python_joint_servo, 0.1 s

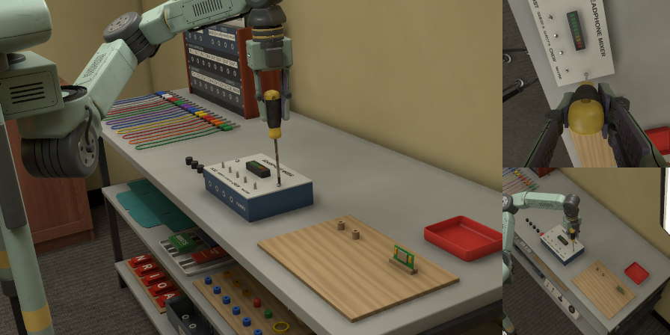R joints -49 112 69 104 62 103 -136, 652 -72 228, 0 0 -100, 96 -30 0, 30. Torso joints 610. Base. Camera -8 -1182 576, 44 83 -34, 86 -50 -8
arm.servo_j([-0.849, 1.961, 1.206, 1.821, 1.086, 1.796, -2.372])
arm.gripper.move(0.030)
torso.move(0.610)
base.move(0.000, 0.000, 0.000)

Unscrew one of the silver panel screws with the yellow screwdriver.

arm.servo_j([-0.818, 1.898, 1.167, 1.818, 1.132, 1.858, -1.900])
arm.gripper.move(0.019)
torso.move(0.611)
